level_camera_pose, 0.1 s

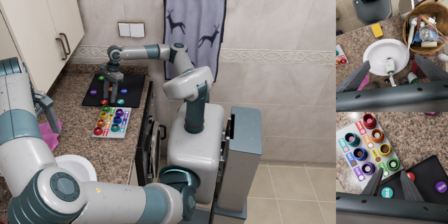R -338 957 1173, -22 94 -26, -76 1 65, 50. L -378 618 533, 0 100 0, -22 0 -98, 128. Base. Camera 1918, -1 67 74, 100 1 0
R415739543478594474424501565050 L406655383500600500478500402128 B500500500

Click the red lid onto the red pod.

R406742552489594468406500533050 L406654383500600500478500402128
